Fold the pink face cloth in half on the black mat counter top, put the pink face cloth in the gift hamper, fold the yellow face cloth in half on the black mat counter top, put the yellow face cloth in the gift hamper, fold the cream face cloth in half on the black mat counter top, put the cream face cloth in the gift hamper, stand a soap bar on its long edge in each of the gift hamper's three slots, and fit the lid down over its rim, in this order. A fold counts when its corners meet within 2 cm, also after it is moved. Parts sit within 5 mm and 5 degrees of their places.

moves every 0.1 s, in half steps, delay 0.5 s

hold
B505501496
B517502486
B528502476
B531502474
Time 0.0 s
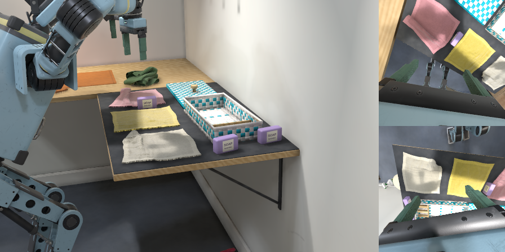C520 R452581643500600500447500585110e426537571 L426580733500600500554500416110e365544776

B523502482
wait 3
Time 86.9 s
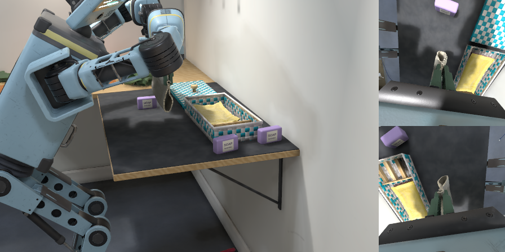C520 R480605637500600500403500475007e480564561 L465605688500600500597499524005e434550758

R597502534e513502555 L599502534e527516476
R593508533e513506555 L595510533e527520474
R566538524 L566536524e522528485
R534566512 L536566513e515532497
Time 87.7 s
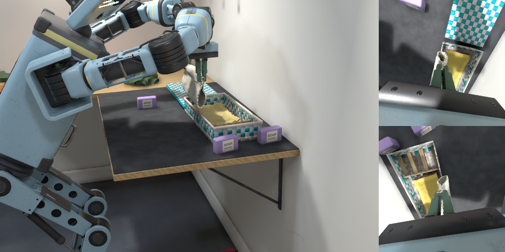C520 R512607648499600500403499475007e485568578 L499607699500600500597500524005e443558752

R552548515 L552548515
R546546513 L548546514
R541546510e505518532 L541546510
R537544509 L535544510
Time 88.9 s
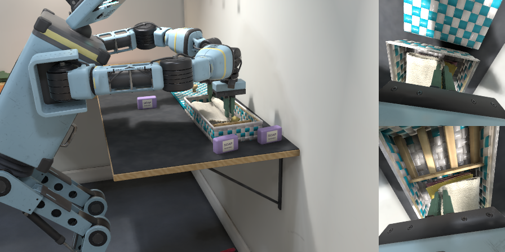C520 R533643653500600500403499475007e488586591 L520643704500600500597500524005e453579742

R480434497 L483432494
R471434493500500500515e496460472 L471432493500500500516
R473446491 L473448493e483464519
R481468493 L481468495
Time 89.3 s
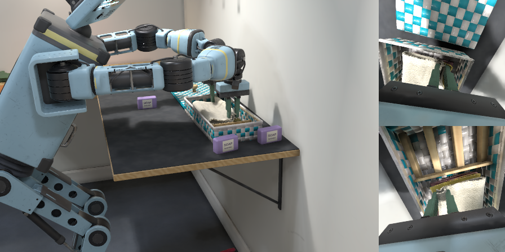C520 R536642654500600500403500475031e488584594 L523641706500600500597500525022e454578739

R492484498 L492484498
R498498500
L500500500
hold
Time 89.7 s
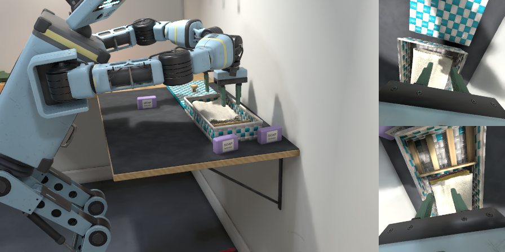C520 R532628653500600500403500475052e488577589 L519628704501600500597499525052e451571743

hold
hold
R498502489500510500500 L492498506
R496502472500520500500 L480496514
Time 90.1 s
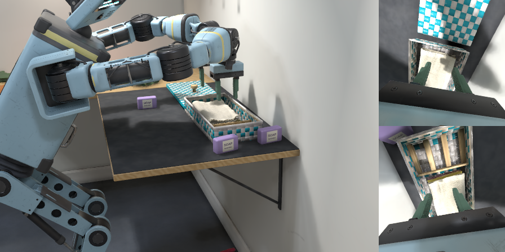C520 R530625653500600500403500475052e487576589 L517625704500600500597500525052e450569744

R494504449500538500500 L462492528
R491504428500554500500 L446488543
R488502413500564500500 L433484554
R488500405500570500503 L426482558
R489500403500572500500e477498410 L421482561
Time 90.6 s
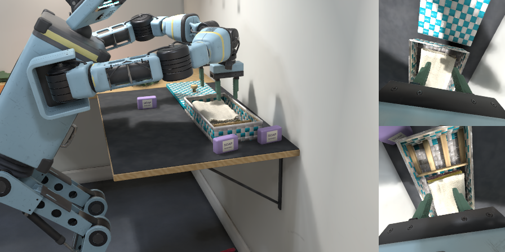C520 R530625651500600500402500480052e487576586 L516624705500600500597500525052e449568746

R489502403500572500500e473498415 L421482563
R487504402500574502500e468502418 L421482563
R486512404500572502500e465506424 L421482561
R489524417500562500500e467512434 L421482561
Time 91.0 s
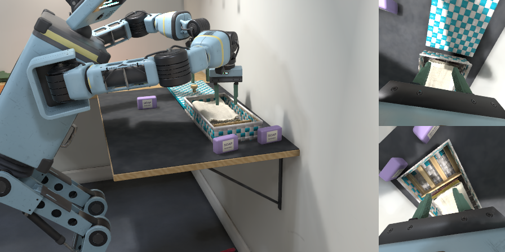C520 R528626635500600500402500521052e485577568 L503621715501600500597499525052e439566762

R492534432500552500500e472516448 L421484563
R494532455500534500500e479512466 L423484564
R499524477500516500500 L423482562
R500514492500506502500 L429482555
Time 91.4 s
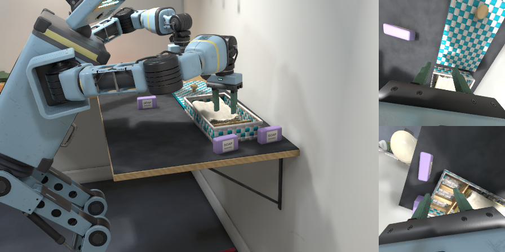C520 R525627613500600500428500570055e477577550 L486617728501600500597499525052e422564777

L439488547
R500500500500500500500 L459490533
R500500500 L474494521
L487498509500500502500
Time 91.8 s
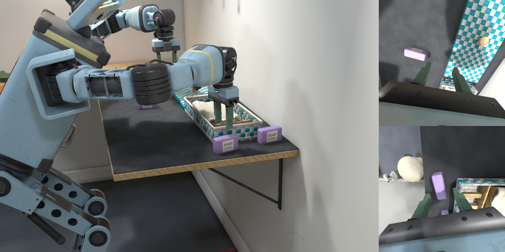C520 R523633600501600500455500589055e473580541 L469614742501600500597499525052e404567788

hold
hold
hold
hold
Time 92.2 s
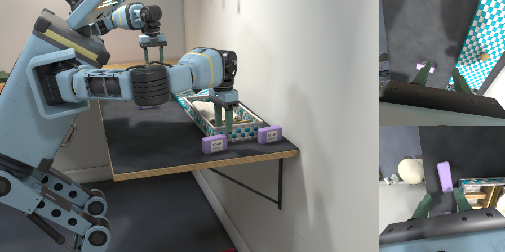C520 R523634600500600500456500590055e473580541 L458611751501600500597499525052e392570792

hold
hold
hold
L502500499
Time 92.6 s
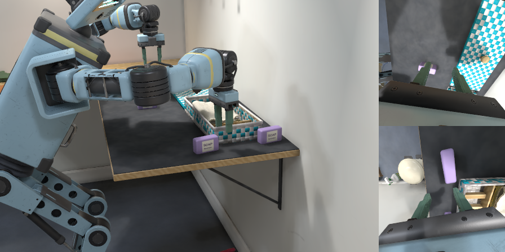C520 R523634600500600500456500590055e473580541 L457611752500600500597500525052e392570792

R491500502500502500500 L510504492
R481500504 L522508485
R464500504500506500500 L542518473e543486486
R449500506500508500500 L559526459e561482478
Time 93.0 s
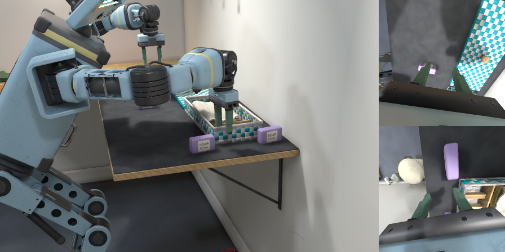C520 R523634600500600500456500590055e473580541 L457611752500600500597500525052e392570792

R443500507500510500500 L570532449e577486469
R445500507500510500500 L577536445e585494463
R458502504 L580536443e585494457
R474500504502504500500 L577536445
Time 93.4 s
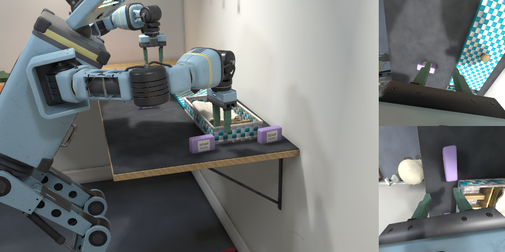C520 R520634600500600500457500590055e471580540 L460612749500600500597500525052e398569790

R487500501 L572534448
L565530454
L547520466500500498500
L529514480
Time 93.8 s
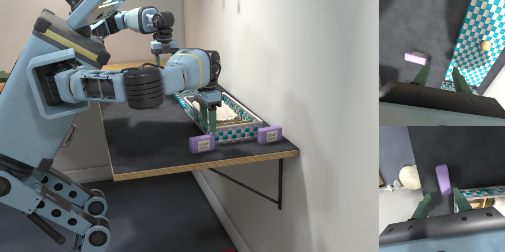C520 R508634602501600500464501593055e468580536 L476620738499600500597501525052e416566782

L512506493
hold
L500500500
hold
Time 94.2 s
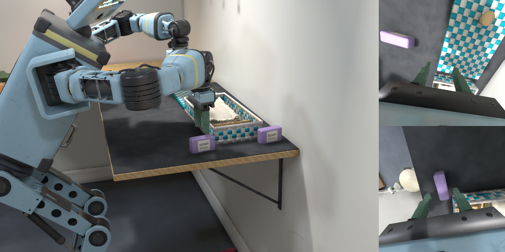C520 R506634602500600500465500594055e467580535 L491627727499600500597501525052e430568773

L502500499500500500496
L510500494
L520500486500500500490
L539502475
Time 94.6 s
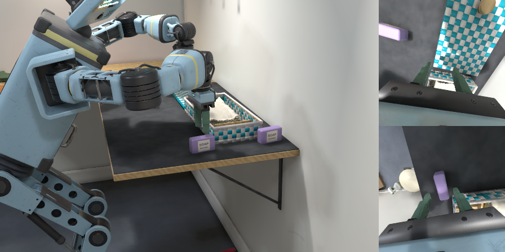C520 R506634602500600500465500594055e467580535 L493628725500600500597500525052e431568771

L557502462500500500486
L569502453
L576502449500500500487
L579506447
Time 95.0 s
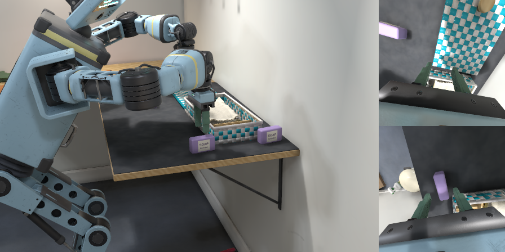C520 R506634602500600500465500594055e467580535 L495628724500600500597500525038e433568770

L575514452500500500496
L558538467
L537558484
L521560499
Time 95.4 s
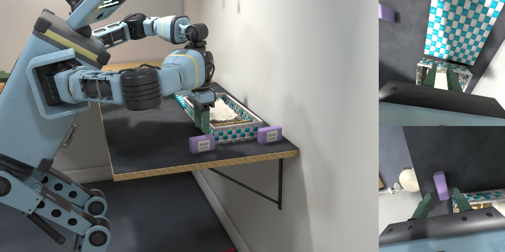C520 R506634602500600500465500594055e467580535 L510628714500600500597500525011e445570756

L514550503
L509542504
R500500500 L507534506
L503526505500500498500
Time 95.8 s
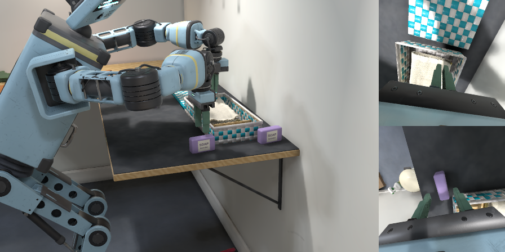C520 R506634602500600500465500594055e467580535 L522636707499600500597501525005e453577740

L501518502500500498497
L500510500
L500506500500500500507
hold
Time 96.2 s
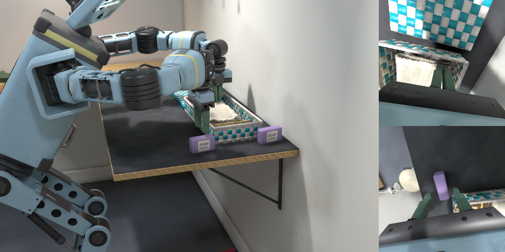C520 R506634602500600500465500594055e467580535 L525645708499600500597501525005e455582738

hold
hold
hold
hold
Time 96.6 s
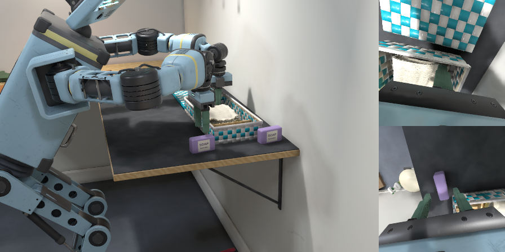C520 R506634602500600500465500594055e467580535 L525647708500600500597500525004e455583739

L498492500
L498478500500500502505
L498462501e496474501
L495448503500500500511
L486432507
L474428512500500500512
L453446526
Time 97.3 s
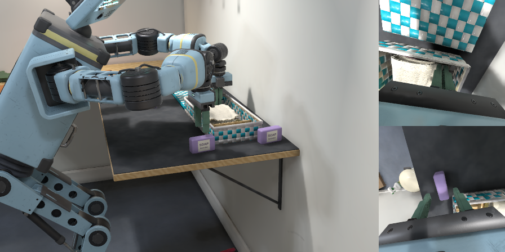C520 R506634602500600500465500594055e467580535 L525646708500600500597500525006e454582739

L431472539500500500510
L418488548
L416496548500500502509
L419500544e442486570
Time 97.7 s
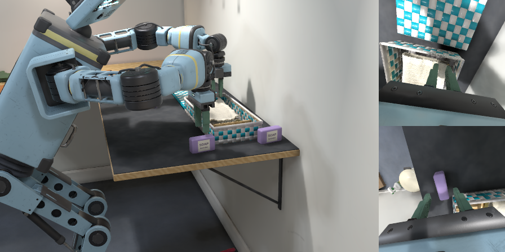C520 R506634602500600500465500594055e467580535 L523634709500600500597500525026e452574743

L429500538
L450500527
L469502517
L486502509
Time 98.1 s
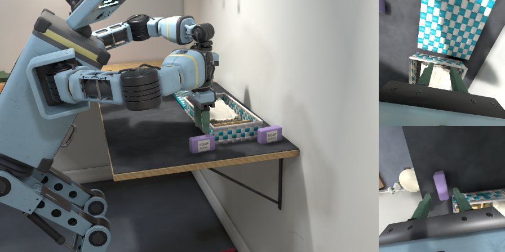C520 R506634602500600500465500594055e467580535 L507628718501600500597499525048e440569761

L497500503500500500503
L500500500
hold
hold
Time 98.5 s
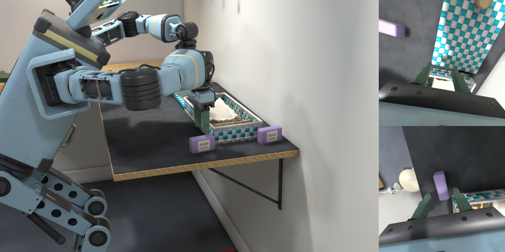C520 R506634602500600500465500594055e467581535 L494628725500600500597500525050e431568771

hold
L512500493
L525502481
L546502464
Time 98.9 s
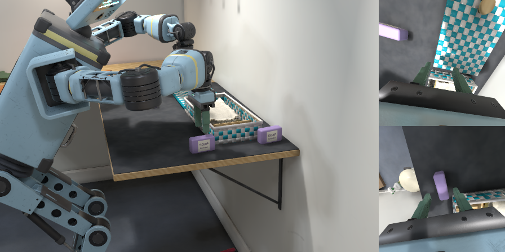C520 R506634602500600500465500594055e467581535 L493628726500600500597500524053e431568771

L564502450500500500497
L578504441
L581508437
L569524447
L553544461
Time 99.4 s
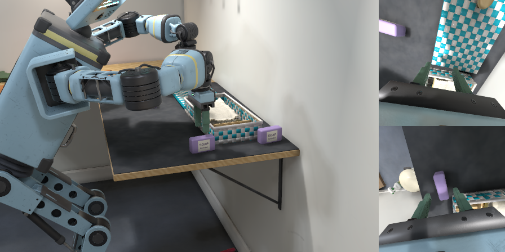C520 R506634602500600500465500594055e467581535 L499628721500600500597500525053e436568766

L531558481
L514560495
L505552503
L505542503
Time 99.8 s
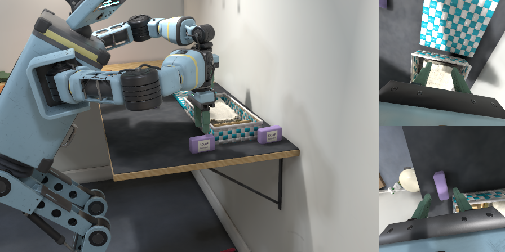C520 R506634602500600500465500594055e468581535 L515630709500600500597501524050e449572749

L505530503
L503522503
L502514500
hold
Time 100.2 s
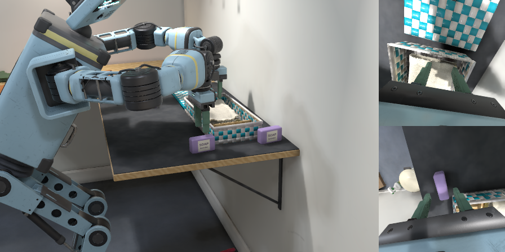C520 R506634602500600500465500594055e467581535 L519643706500600500597500525050e452579744

hold
L496504501
L490504500502500500490e497490505
L488504497
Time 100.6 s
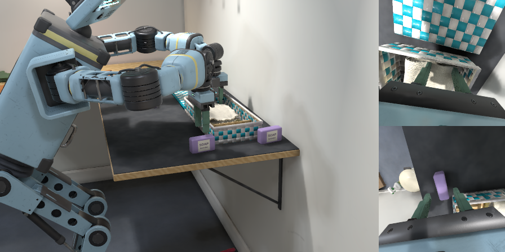C520 R506634602500600500465500594055e467581535 L520647706500600500597500525050e453582743

L486504497500500500490
L484506496500500500490
L486504497500500500490
L486504497500500502490
L486504497500500502490
